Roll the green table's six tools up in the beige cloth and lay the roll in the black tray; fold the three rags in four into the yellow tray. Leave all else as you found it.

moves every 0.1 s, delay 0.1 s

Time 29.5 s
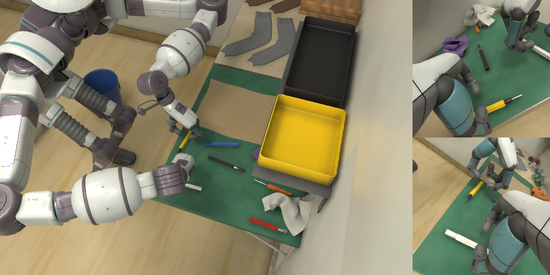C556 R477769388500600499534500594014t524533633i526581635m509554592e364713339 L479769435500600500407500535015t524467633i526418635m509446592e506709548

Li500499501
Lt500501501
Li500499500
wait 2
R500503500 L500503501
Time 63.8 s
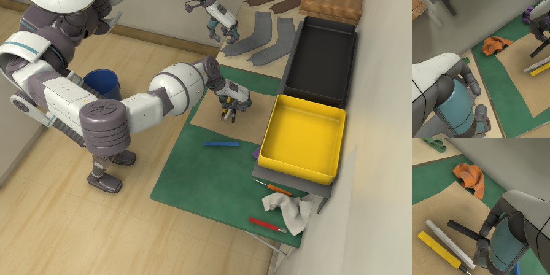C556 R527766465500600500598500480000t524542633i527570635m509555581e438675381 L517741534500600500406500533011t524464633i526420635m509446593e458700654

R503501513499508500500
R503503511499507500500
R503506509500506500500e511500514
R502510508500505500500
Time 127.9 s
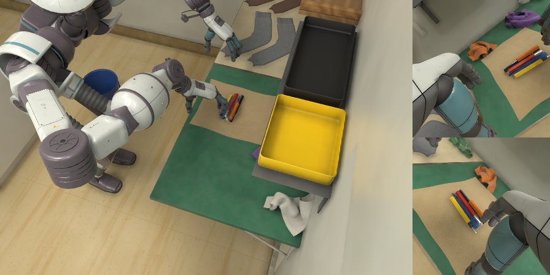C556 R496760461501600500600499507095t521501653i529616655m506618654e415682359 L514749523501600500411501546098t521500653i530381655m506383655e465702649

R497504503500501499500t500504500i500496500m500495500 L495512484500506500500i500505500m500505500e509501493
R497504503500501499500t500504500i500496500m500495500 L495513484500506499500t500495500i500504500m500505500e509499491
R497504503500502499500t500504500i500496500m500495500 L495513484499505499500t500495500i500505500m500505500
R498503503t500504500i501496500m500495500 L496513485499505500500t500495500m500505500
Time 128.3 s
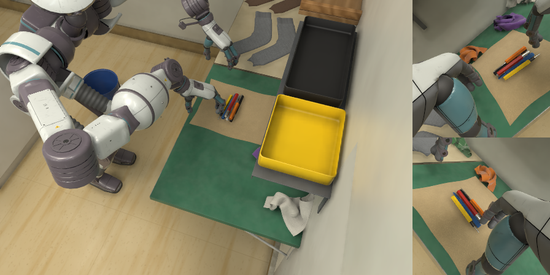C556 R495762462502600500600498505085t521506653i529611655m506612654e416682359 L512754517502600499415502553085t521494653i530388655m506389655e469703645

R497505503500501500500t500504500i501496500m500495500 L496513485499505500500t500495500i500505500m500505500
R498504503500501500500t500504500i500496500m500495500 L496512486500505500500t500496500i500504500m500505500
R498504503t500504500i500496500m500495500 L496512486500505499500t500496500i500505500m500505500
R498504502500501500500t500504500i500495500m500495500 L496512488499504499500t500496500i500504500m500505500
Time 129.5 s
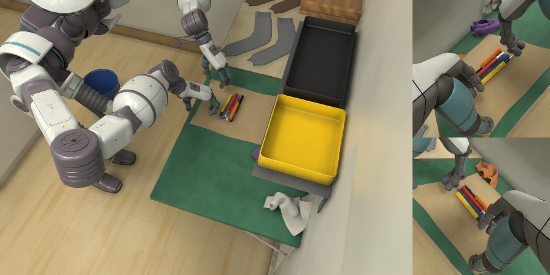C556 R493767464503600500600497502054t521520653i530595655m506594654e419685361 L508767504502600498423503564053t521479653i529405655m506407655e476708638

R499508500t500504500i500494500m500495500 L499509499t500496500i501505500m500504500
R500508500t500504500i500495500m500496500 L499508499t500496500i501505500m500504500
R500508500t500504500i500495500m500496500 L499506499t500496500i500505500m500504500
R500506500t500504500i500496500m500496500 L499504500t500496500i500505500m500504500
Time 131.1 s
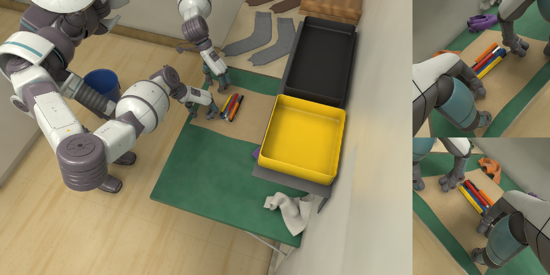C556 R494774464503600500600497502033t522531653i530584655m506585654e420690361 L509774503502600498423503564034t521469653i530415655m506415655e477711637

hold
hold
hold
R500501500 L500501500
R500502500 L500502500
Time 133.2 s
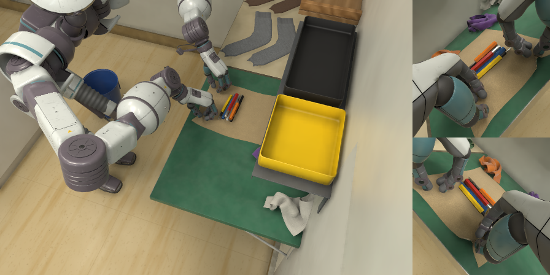C556 R494775464504600500600496501011t522546651i530576654m506579654e421691361 L509775503503600497423504564014t522456652i530421655m506420655e477712637

Rt499493502 Lt500505502i500501500m500501500
Rt499499501i500497500m500499500 L500504501t500499501i500505499m500503499
Rt500504500i500494499m500497500 L500503501t501495499i500508498m500504498
R500503500t501509498i500491498m500495499 Lt501493498i500508497m500505498
Rt501515495i500488496m500493498 Lt501490497i500508498m500505499
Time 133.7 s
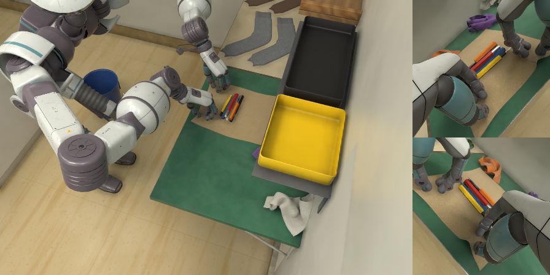C556 R493775464503600500600497501008t522547651i530574654m506577654e421691361 L509775504503600498423504564008t522454652i530427654m506424654e476712637

R501501500 L501501500m500503499
Rm500496499
Rt501506498i500495498 Lt500495499i499503499m500502500
Lm500502500
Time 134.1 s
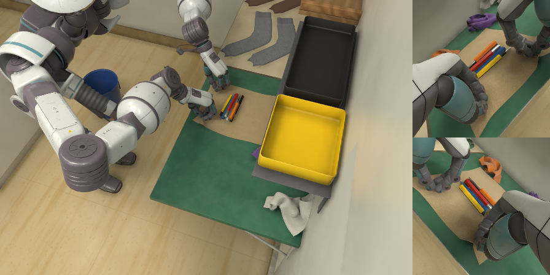C556 R494775464503600500600497501000t522555649i530568652m506571652e421691361 L509776504503600498423504564000t523447650i530431653m506428652e476712637

Rt502507498i499494498m500499500 Li500504499
Ri499493498m500498500 Lt499511503i500495502m500498502
R500499500t502510496i499491497m500497499 L500498500
R500497500t502510496i500490497 L500496500t499511503i500495502m500497502
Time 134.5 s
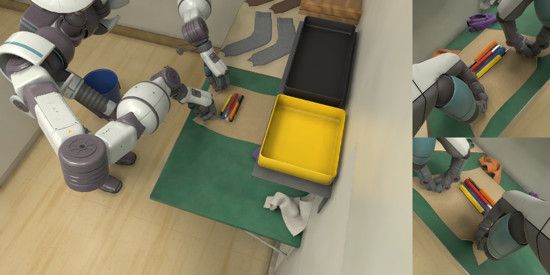C556 R494775464503600500600497501000t521556649i530569653m506569652e421691361 L509775504503600497423504564000t522449651i530430654m506428654e476712637

R500495500t502511496m500498499 L500495500t500510502i500496501m500497501
R500494500i500490496 L500493500t500503501i500499500m500499500
R500493500i499489496m500498500 L500493500t500504500i500496500m500496500
R500493500t500490504i500503502m500504503 L500494500t500499500i500500499m500500499
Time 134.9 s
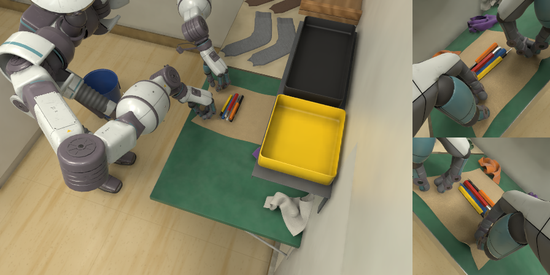C556 R494773464503600500600497501000t521556649i530568653m506568652e420690361 L509773504503600497423504564014t521460654i530425655m506425655e476711637

R500495500t500493504i500500502m500501503 Lt500502500i500497500m500497500
Rt501495503i500498501m500499502 Lt500505500i500495500m500495500
Rt500501501i500495500m500496500
Rt500501500m500498500
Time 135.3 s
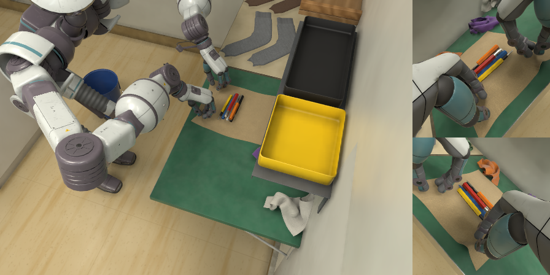C556 R494771464503600500600497501000t521550653i530568655m506568655e420689361 L509772504503600498423504564021t521463654i530421655m506421655e476711637

Rt501507498i500495498m500498499 Lt500499500i500501500m500501500
R500500500500499500500t501505498i500497498m500500499 L500500500500501500500t500502500i500498500m500498500
R500500500500498500500t501502499i500499499m500500499 L500499501500502500500t500499500i500501500m500501500
R501500500500496500500t500495501i500504500m500504501 L501499501500504500500t500504500i500496500m500496500
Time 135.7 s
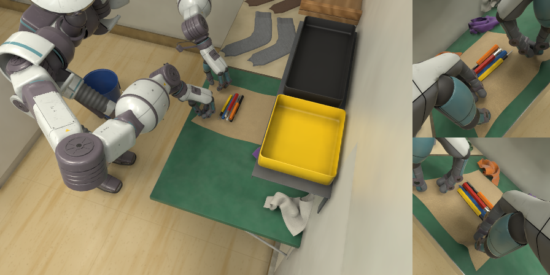C556 R494771464503600500600497502000t521552652i530566654m506566653e420689360 L509772504503600498424504564026t521465654i530419655m506419655e476711638

R501499501500494499500t500496501i500502500m500502501 L501499501500506500500t500500499i501500500m500500499
R502499501500492499500t500493501i500505500m500505501 L501499502499508500500t500503500i500497500m500497500
R502500501500491500500t500498500i500501500m500501500 L501499503499509500500t501500500i500501500m499500500
R502500501500490500500t500495500i500504500m500504500 L501499503500510499500t500504500i500496500m500496500
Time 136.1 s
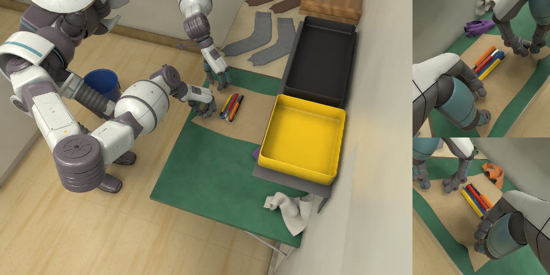C556 R494771465504600500599496512003t521546653i530570654m506570654e418689359 L509771504503600497430504571029t521467653i530417655m506417654e474710640

R502499501501489499500t500499500i500501500m500501500 L502499503500511499500t500501500i500499500m500499500
R502499500501489499500t500496500i500504500m500504500e492496495 L502499502500511500500t500504500i500496500m500496500
R502499500501489500500t500499500i500501500m500501500 L501499502499511500500t500501500i500499500m500499500
R502499501500491500500t500496500i500504500m500504500 L501499503499510500500t500504500i500496500m500496500
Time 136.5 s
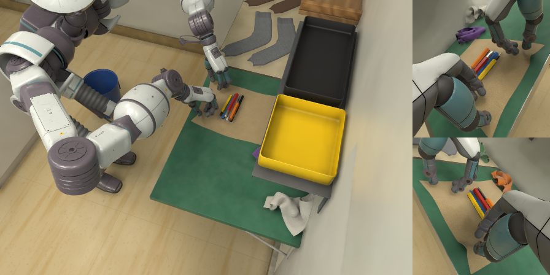C556 R495771465505600501596495527009t521543653i530573654m506573654e415688357 L510771505503600496442505581035t521469653i530415655m506414654e472710642

R501500501500492500500t500499500i500501500m500501500 L502499503499508500500t500501500i500499500m501500500e496494504
R501500501500494500500t500496500i500504500m500504500 L501499501500506500500t500503500i500497500m500497500
R501500500501496500500t501499500i500501500m500501500 L500499500500504500500t500501500i499500500m500500501
R500501500501498500500t501496500i500504500m500504500 L500502500t500504500i500496500m500496500
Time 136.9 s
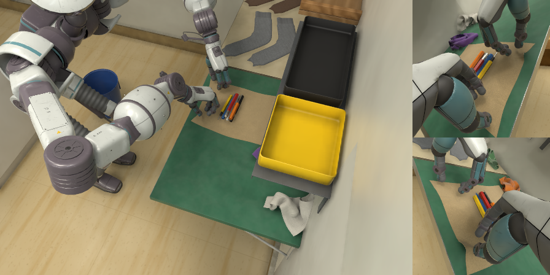C556 R496771466504600501593495537015t521541653i530576654m506576654e414687357 L510770506503600495451505587039t521472653i530412655m506412654e471708643

R500501500500499500500t500499500i500501500m500501500 L500504501500501500500t500501500i500500499m500499500
R500502500t500496500i500504500m500504500 L500505501t500503500i500497500m500497500
R500503500t500499500i500501500m500501500 L500506500t501500500i500499500m499500500
R500504500t500496500i500504500m500504500 L500506500t500504500i500496500m500496500
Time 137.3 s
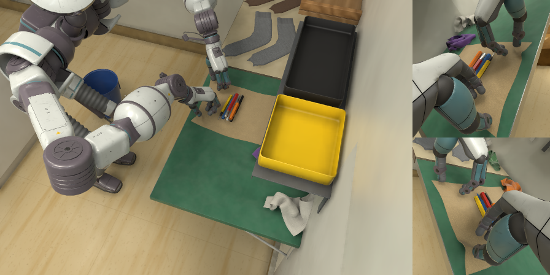C556 R496771465504600502592495538021t521538653i530579654m506579654e414688357 L510772506503600495453506588044t521474653i530410654m506410655e471709643

R500505500t500499500i500501500m500501500 L500505500t500507500i500493500m500493500
R500505500t500496500i500504500m500504500 L500503500t500509500i500492500m500492500
R500504500t500499500i500501500m500501500 Lm500494500
R500503500t500495500i500504500m500504500
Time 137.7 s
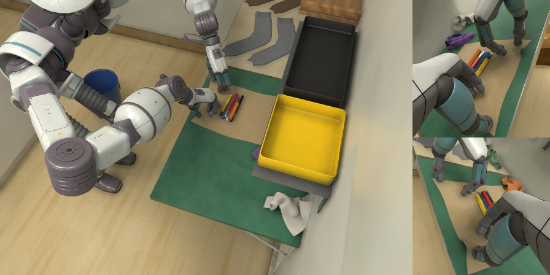C556 R496773465504600502592495538026t521535653i530582654m506582654e414689357 L510774506503600495452505588058t521481653i530403654m506403655e471710643

Rt500493500i500506500m500506500
R500502500t500490500i500509500m500509500
Rt500489500i500511500m500511500
Rt500489500i500511500m500511500
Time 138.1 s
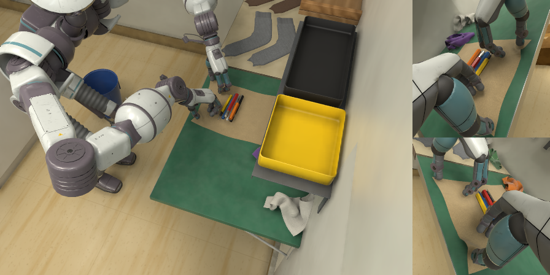C556 R496774465504600502592495538042t521527653i530589654m506589654e414690357 L510774506503600495452505588062t521483653i530401654m506401655e471710643

Rt500490500i500508500m500508500
Rt501492500
Rt501494500
Rt501496500
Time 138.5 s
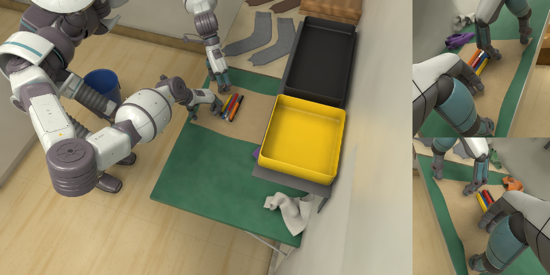C556 R496774465504600502592495538061t521517653i530598654m506599654e414690357 L510774506503600495452505588062t521483653i530401654m506401655e471710643

R500501500 L500501500
R500502500 L500503500
R500503500 L500503500
Rt500499500 L501503500
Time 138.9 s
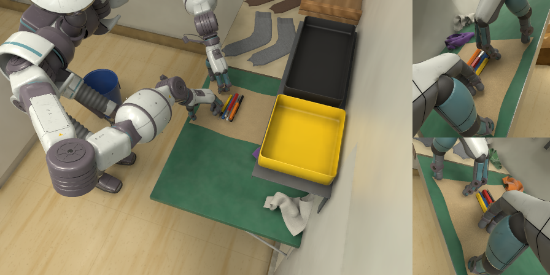C556 R496774466504600502592495538064t521515653i530598654m506599654e415690357 L510775506503600495452505588062t521483653i530401654m506401655e471710643

R500503500 L501504500
Rt501500500
R500504500t501500500 L500503500
Rt501501500
R500503500
hold
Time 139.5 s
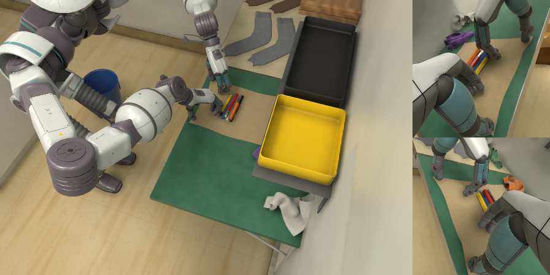C556 R495774466504600501592496538063t521515653i530598654m506599654e415689357 L510775506503600496452505588062t521483653i530401654m506401655e471710643

hold
Rt501503500i499497500m500497500 Lt500495500i500503500m500503500
Rt501505500i499495500m500495500 Lt500493500i500505500m500505500
Lm500505500
Rt501505500i500496500m500495500 Lt500494500i500505500m500505500
Rt501505500i500496500m500495500 Li500505500m500505500
Rt501505500i500496500m500495500 Lt500495500i500505500m500505500
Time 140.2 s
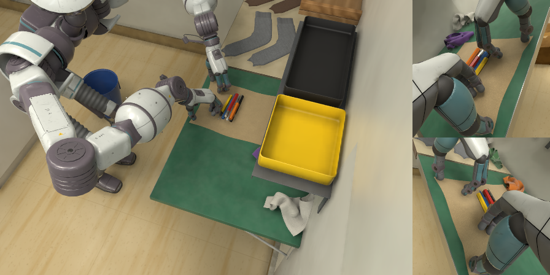C556 R495774466504600501592496538056t520516653i529593654m506593654e415689357 L510775506503600496452505588054t521481653i530407654m506407655e471710643

Rt501506500i500496500m500495500 Li500505500m500505500
Ri500496500m500495500 Lt501494500i500505500m500505500
Ri500496500m500495500 Li500505500m500505500
Rt501506500i500496500m500495500 Lt501494500i500505500m500505500
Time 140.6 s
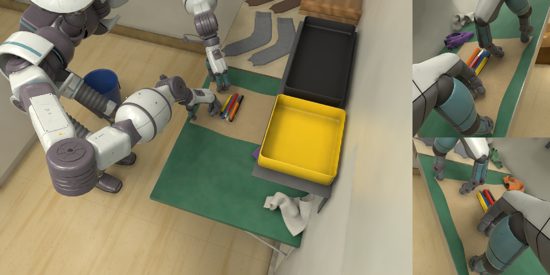C556 R495774466504600501592496538050t520517653i529588654m506587654e415689357 L510775506502600496452505588047t521480654i530413654m506413655e471710643

Rt501507500i500496500m500495500 Lt500493500i500505500m500505500
Ri500496500m500495500 Li500505500m500505500
Rt501507500i500496500m500495500 Lt500492500i500505500m500505500
Rt501508500i500496500m500495500 Lt501492499i500505500m500506500
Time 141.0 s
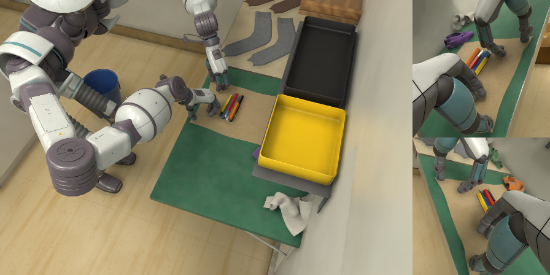C556 R495774466504600501592496538043t520518653i529583654m506581654e415689357 L510775506502600496452505588038t521478654i530419655m506419655e471710643

Ri500496500m500495500 Lt501491499i500505500m500506500
Rt501508500i500496500m500495500 Lt501491499i500505500m500506500
Rt501509500i500496500m500495500 Li500505500m500506500
Rt501509500i500496500m500495500 Lt500493500i500505500m500506500
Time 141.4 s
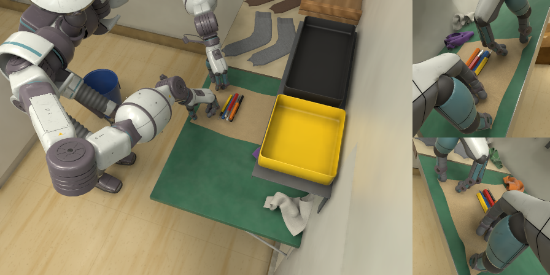C556 R495774466504600501592496538035t520521654i529578654m506575654e415689357 L510775506503600496452505588026t521472653i530425655m506426655e471710643

Rt501510499i500496500m500495500 Lt500494500i500505500m500506500
Rt501510499i500496500m500495500 Lt500493500i500505500m500506500
R502503499t501510499i500496500m500495500 Lt500492500i500505500m500506500
Ri500496500m500495500 Lt500491500i500506500m500506500
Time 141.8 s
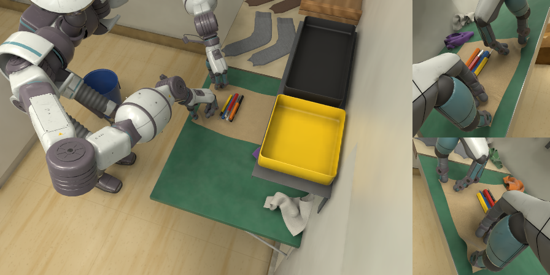C556 R495774466504600501592496538024t521526653i529574654m506569655e415689357 L510775506503600496452505588016t521468654i529431655m506433655e471710643

Rt500507500i500496500m500495500 Lt500490499i500506499m500505499
Rt500507500i500496500m500495500 Lt500490499i500506499
Rt500508500i501496500m500495500 Lt500490499
Rt500510499i501495500m500497500 Lm500501500
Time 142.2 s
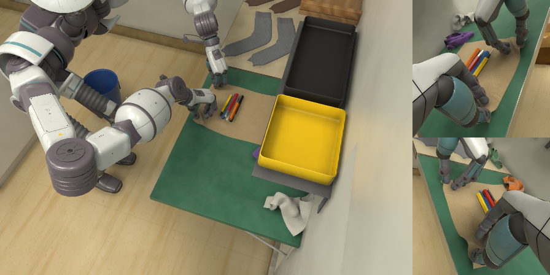C556 R495774466504600502592496538014t521531654i529569654m506563655e415690357 L510775506503600496452505588002t521461654i530438654m506439654e471710643

Rt500510499i500495500 Lt500492499
Rt500510499i500495500 L501503499t500493499
Rt500508500i500495500 Lt500493499
Rt500507500 Lt500493500
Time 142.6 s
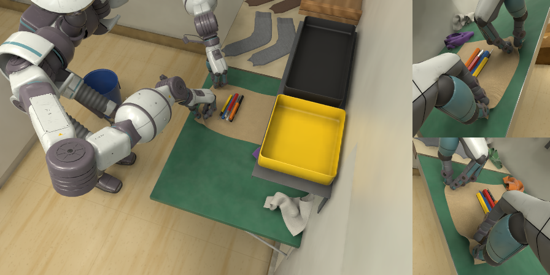C556 R495774466504600502592496538002t521539654i530564655m506560655e415690357 L510775506503600496452505588000t521455654i530439654m506440654e471710643

R501503500t500507500i500497499 Lt501493499
Rt500509499 Lt501492499
R502504500t500510499 Lt501492498m500501500
Rt501511499 Lt502479493i500511496m501505497
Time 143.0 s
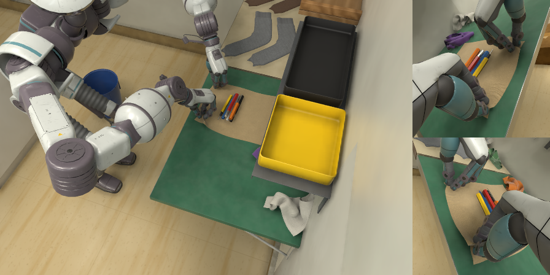C556 R495774466504600502592496538000t521542655i530559654m506560655e415690357 L510775506503600496452505588000t521453654i530438655m506440654e471710643

R502504499t501512499 Lt504467486i499520491m501510495
R502503499t501514498 Lt505462482i498524488m501511493
Rt502520494i499494498m500497498 L501503500m501510494
Rt503532488i499485494m501492496 L501503500
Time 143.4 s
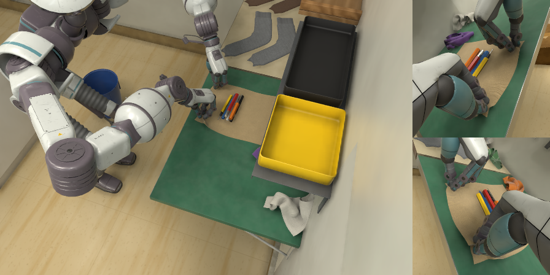C556 R495774466504600502592496538000t521545656i530561654m506560655e415689357 L510775506503600495452505588000t520448653i530438655m505444652e471710643

Rt505543480i498476488m501489493
Rt505542480
Ri495478489
Rt507538482m503490495
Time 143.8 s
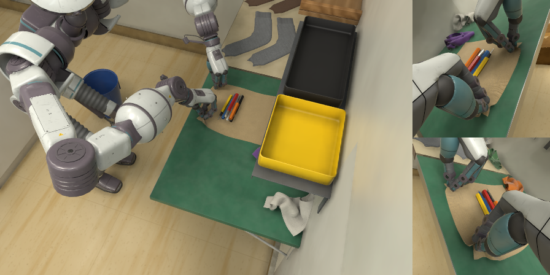C556 R496774466504600502592495538000t519551654i531561654m504559653e415690357 L510775506503600495452505588000t522448653i531437655m509442653e471710643

R500503500i497476488
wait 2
R500503499i497476488
hold
R500501499 L500501499
R501499499 L500498499
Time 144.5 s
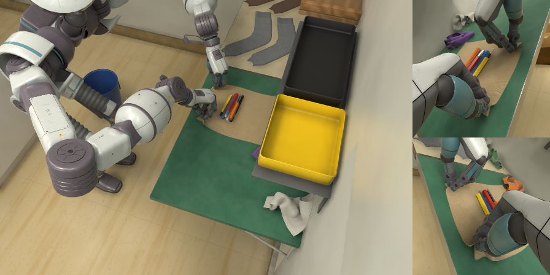C556 R495774466505600502592495538000t519551654i531561654m504559653e414690357 L510775506503600495452505588000t522448653i531437655m509442653e471710643

R502496499 L500495499
R502493499 L500492500
R501491500 L501490500
R501491500 L501490500
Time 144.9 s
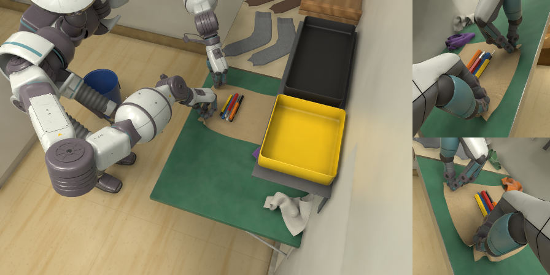C556 R496772465504600502592495538000t518551654i530561654m504559653e414689357 L510772506503600495452505588000t522448653i531438655m509443653e471709643

R501493500 L501491500
R501494499 L501493500
L501495499
Lt500496499i498502499m497495501
